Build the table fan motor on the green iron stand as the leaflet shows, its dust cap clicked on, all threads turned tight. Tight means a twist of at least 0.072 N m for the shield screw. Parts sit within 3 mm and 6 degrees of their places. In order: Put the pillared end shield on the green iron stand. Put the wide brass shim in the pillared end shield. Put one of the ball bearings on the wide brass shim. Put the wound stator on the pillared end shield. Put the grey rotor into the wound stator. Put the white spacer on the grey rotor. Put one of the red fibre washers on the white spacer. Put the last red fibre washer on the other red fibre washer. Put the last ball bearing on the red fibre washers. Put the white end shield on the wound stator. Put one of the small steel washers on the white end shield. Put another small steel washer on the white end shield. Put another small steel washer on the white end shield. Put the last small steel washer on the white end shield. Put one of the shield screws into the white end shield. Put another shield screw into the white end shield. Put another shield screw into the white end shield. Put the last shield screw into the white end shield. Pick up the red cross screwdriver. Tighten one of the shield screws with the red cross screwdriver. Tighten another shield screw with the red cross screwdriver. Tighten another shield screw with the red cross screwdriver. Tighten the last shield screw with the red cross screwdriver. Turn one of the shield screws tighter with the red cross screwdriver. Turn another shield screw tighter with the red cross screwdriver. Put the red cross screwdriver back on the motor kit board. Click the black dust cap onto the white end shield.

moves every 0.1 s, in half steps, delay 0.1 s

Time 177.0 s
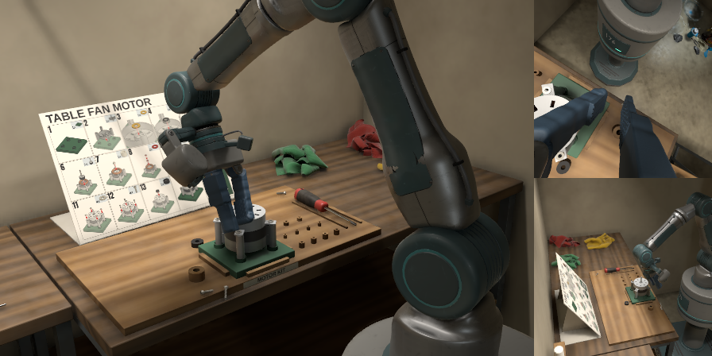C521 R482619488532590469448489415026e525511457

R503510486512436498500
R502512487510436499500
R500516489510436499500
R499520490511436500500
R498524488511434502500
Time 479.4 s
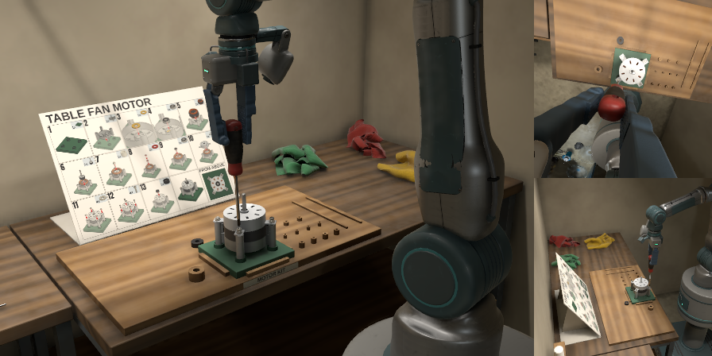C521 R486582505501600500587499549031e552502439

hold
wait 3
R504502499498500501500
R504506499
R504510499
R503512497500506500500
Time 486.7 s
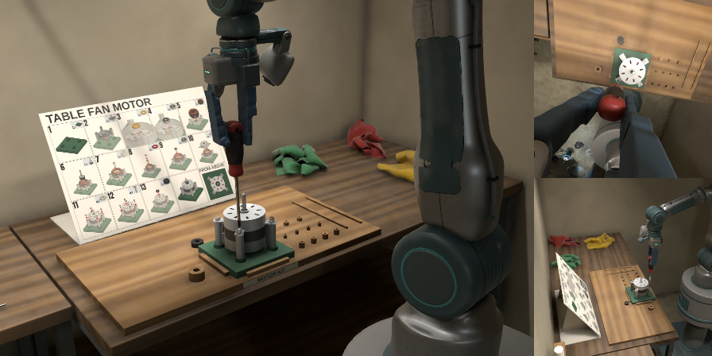C521 R486583505501600499587500550031e552502439

hold
hold
hold
R499500498
R499502496499500498500
R499508496
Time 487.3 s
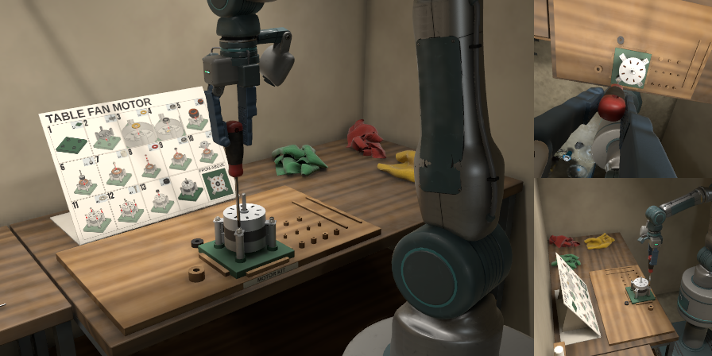C521 R486583505501600499587500549031e552502440

R501510497500508500500
R506508492500548500500
R506506487498592501500
R504506482498620501500
R501506480498626501500
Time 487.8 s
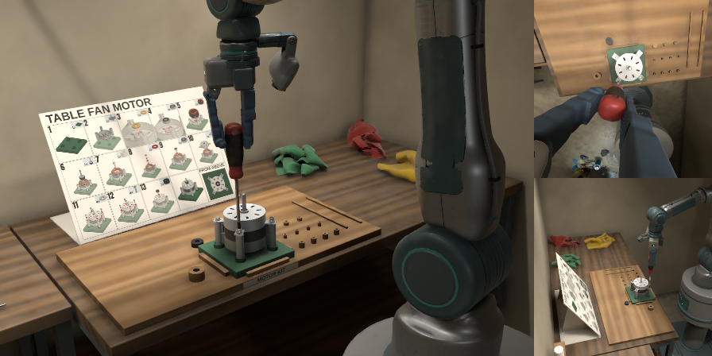C521 R486584504501600499599499510031e552502439

R497506480498628501500
R494506483498628501500
R490506484498628501500
R487506488498626501500
R486506490499626503500
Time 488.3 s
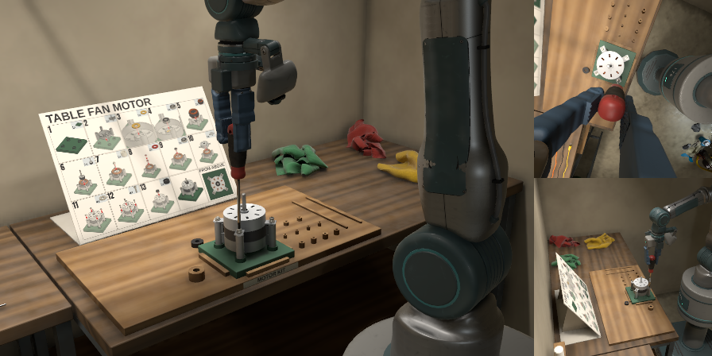C521 R485584500500600499544500410031e553502437

R485506493499628503500
R484506497499628503500
R484506502499626503500
R485506505499626504500
R488506508499628504500
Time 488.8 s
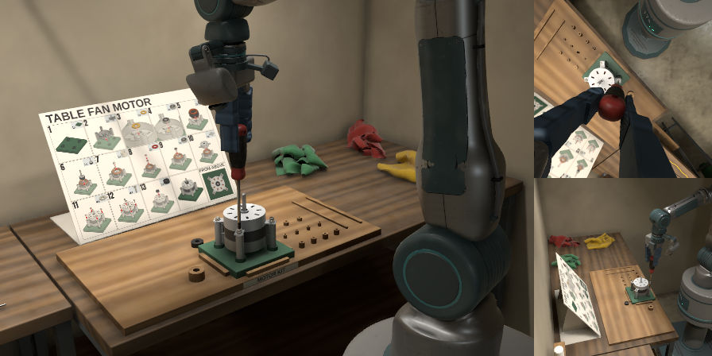C521 R480584500500600500440500420031e551502439

R491506512499628504500
R494506513499628504500
R497506514501626502500
R501506515501626502500
R505506515501628502500
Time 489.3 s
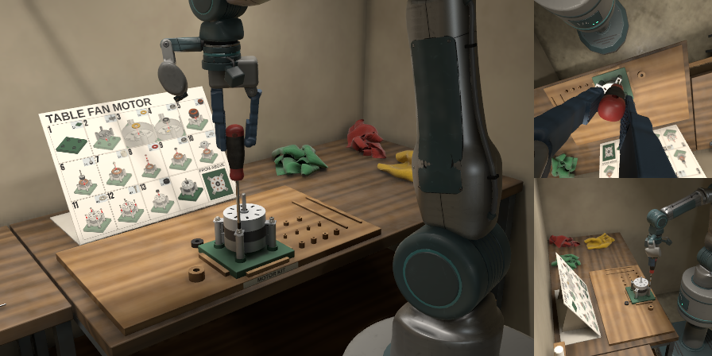C521 R479584504501600501401501517031e549503441

R509506514501628504500
R512506510501628502500
R514506510501628502500
R517506507500628500500
R518506502500626500500
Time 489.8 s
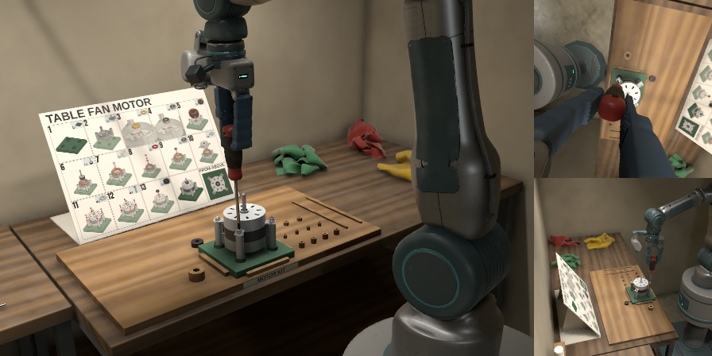C521 R481584507501600501461500592031e549503442

R518506498502626499500
R518506496502620499500
R513506495499580498500
hold
R504506499499506498500
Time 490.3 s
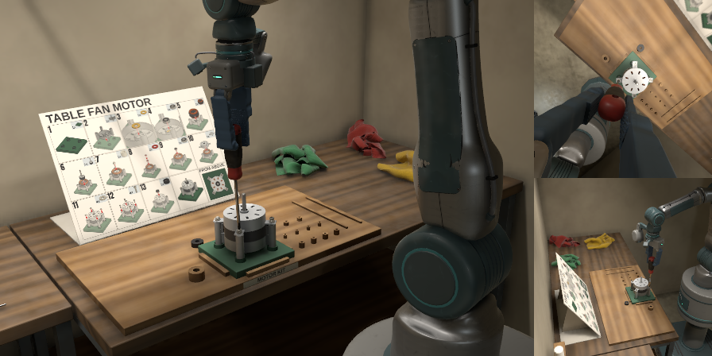C521 R484584507501600500547500588031e550502441

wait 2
R501498497
R501492497499492498500
R496490499499452498500
R489490500500406500500
R487494498500380500500
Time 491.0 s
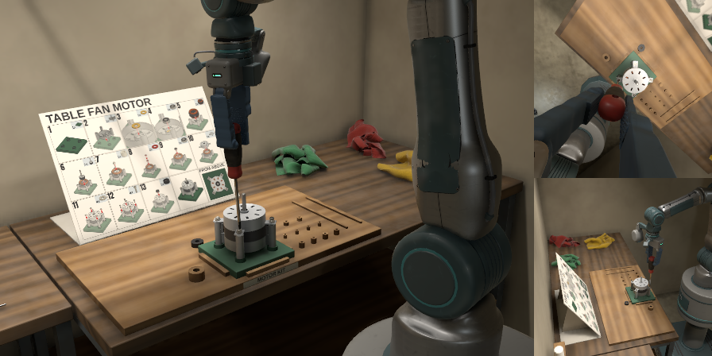C521 R484584507502600500536499593031e550502441

R485496495501374502500
R487498492501374502500
R490496489501376502500
R493496486500376500500
R494496483500374500500
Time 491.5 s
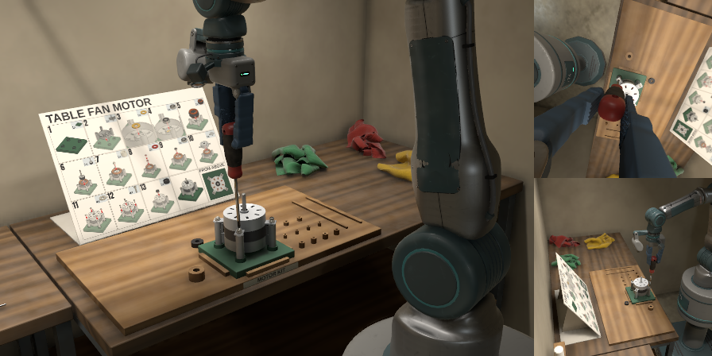C521 R480583505501600502435499576031e549502441

R498498482500374500500
R500498483498374501500
R507498483498374501500
R510498486500374500500
R512496487500374500500
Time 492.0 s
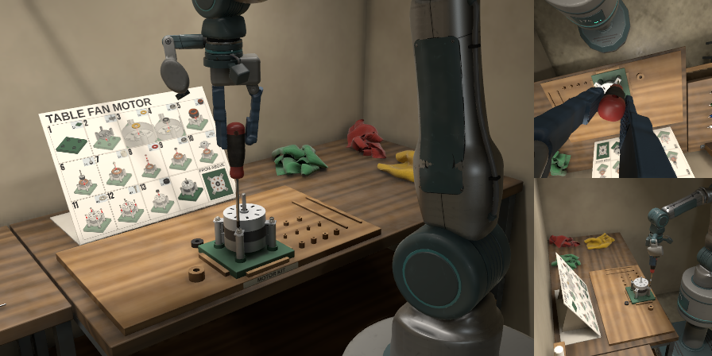C521 R479583502499600501403499477031e551502439

R513498489499374498500
R516498492499374498500
R517498494500374500500
R518496498500374500500
R518496502502374499500
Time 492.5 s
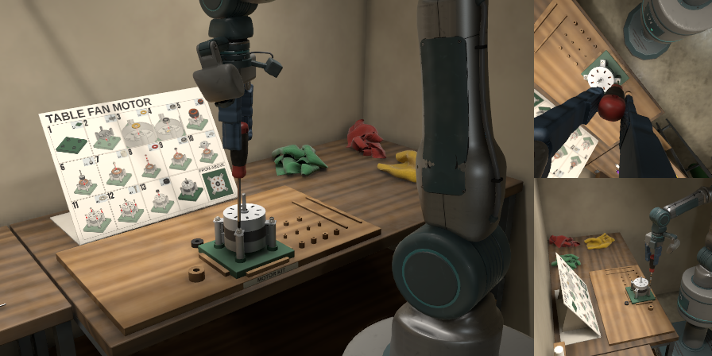C521 R483583499498600499476498403031e553502437

R515498507502374499500
R513498508502374499500
R512498510500374500500
R509498514500374500500
R505498515500374500500
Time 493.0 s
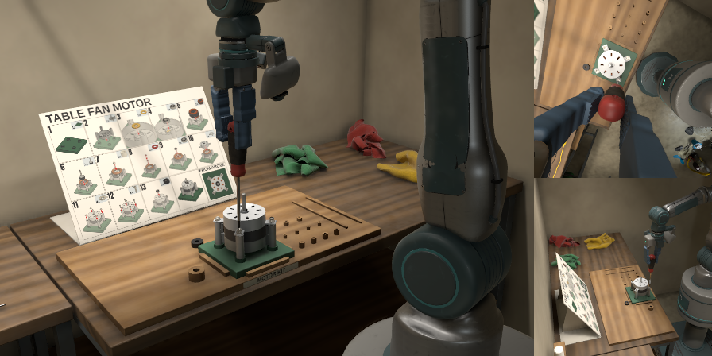C521 R486583501500600498576499435031e554502437

R503496514502374499500
R498496513502374499500
R496498512502382499500
R497498510500424500500
R501498504501468502500
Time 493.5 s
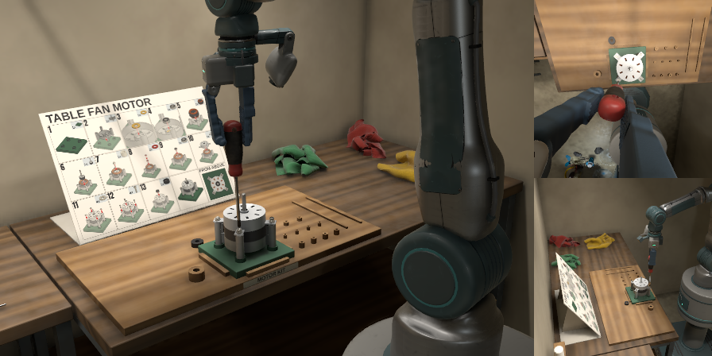C521 R486583505502600499590498544031e551502440

R502496499
hold
R501496497500500500500
hold
hold
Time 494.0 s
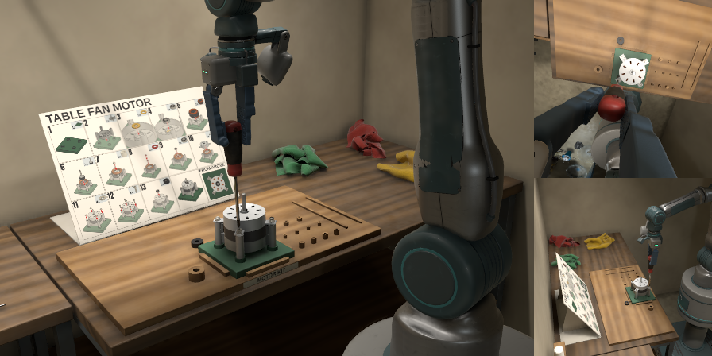C521 R486583505502600499587499550031e551502440

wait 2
R504500499
hold
R504502501
R504502499
R504506499
R503510497501508502500
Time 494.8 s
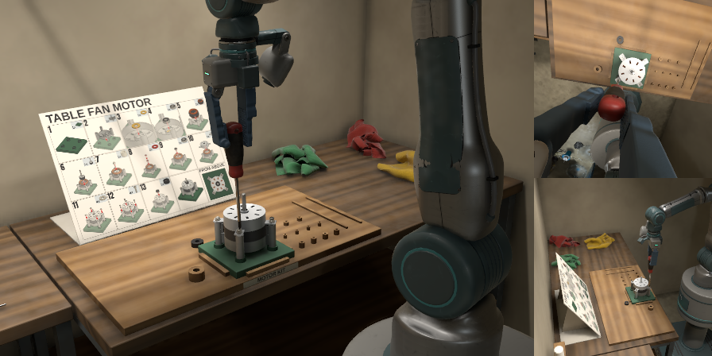C521 R486584506502600499587499550031e551502440

R506510492500548500500
R505506485499594498500
R504506482497620499500
R501506480497626499500
R497506480498626501500
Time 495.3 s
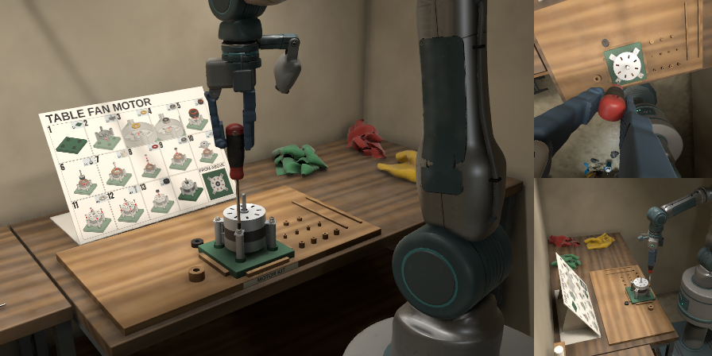C521 R487585504500600499600500499031e553502438

R493506481498628501500
R488506483496628501500
R485506486496626501500
R484506491496626501500
R483506493499626503500
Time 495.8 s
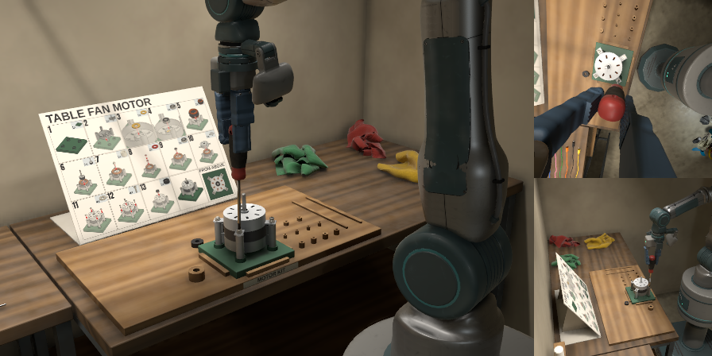C521 R485585500500600499544499410031e554502437

R484506497499628503500
R484506502499628503500
R485506505499628503500
R488506508499626503500
R491506510499626504500
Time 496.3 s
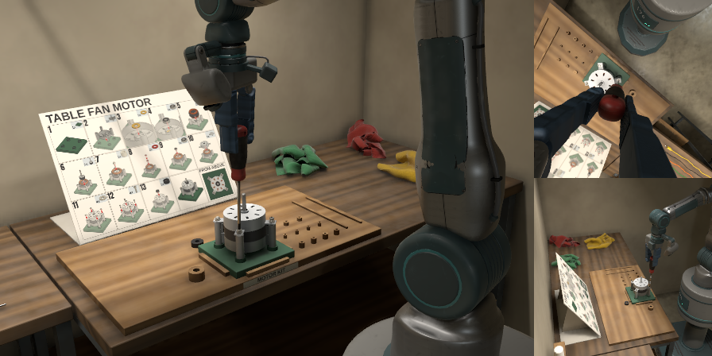C521 R481585500500600500440500420031e551502439

R494504513501626504500
R497504514501628502500
R499504515501628502500
R505504515501628504500
R509504514501626504500
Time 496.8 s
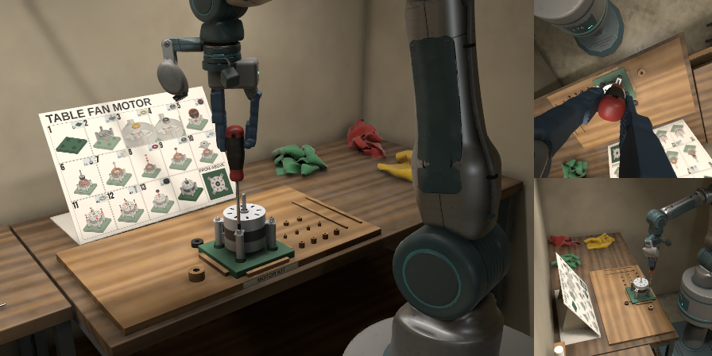C521 R479585504500600501402500517031e549503441

R510504511501626502500
R512504509500628500500
R515504505502628499500
R518504502503628501500
R519504500500626500500
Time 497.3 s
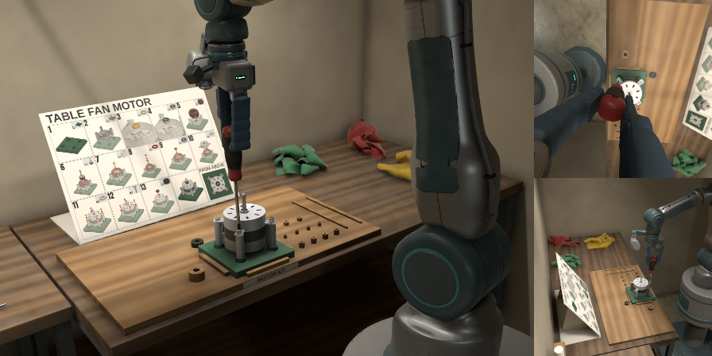C521 R482585507501600501481500598031e549503442

R518504496500618500500
R511504496500578500500
R505504496500534500500
hold
hold
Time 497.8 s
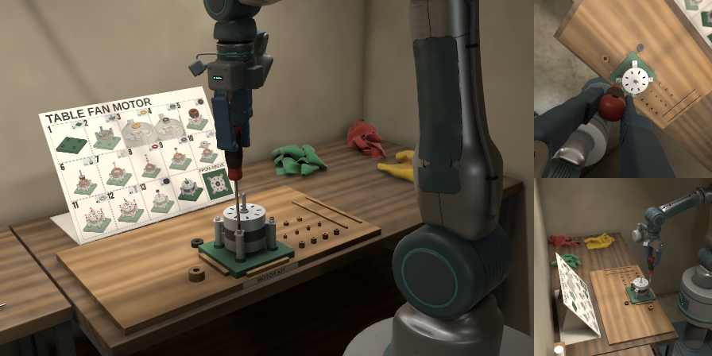C521 R485585507501600500547500588031e550502441

hold
R501498497
R501490497500492500500
R496488499500452500500
R491488499502406499500
R487494498502380499500
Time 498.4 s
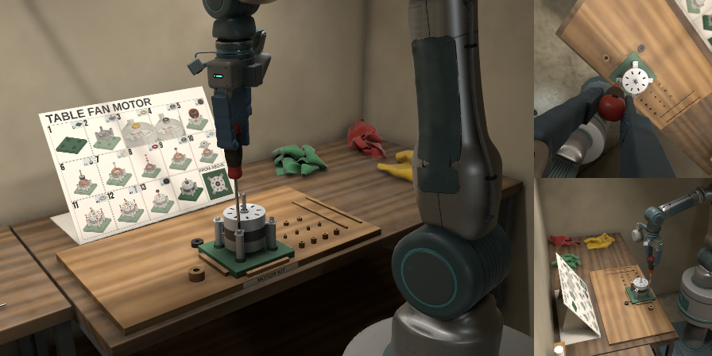C521 R484584507501600500536500593031e550502441

R485496495500376500500
R487498492500374500500
R490498489501374502500
R493496487501374502500
R496496484500376500500
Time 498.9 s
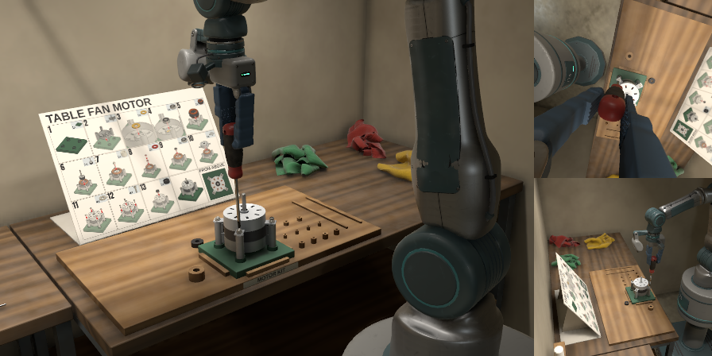C521 R480583506500600502435499576031e549502441

R498498484500374500500
R500498483500374500500
R505498483500374500500
R507496485500374500500
R510498488500374500500
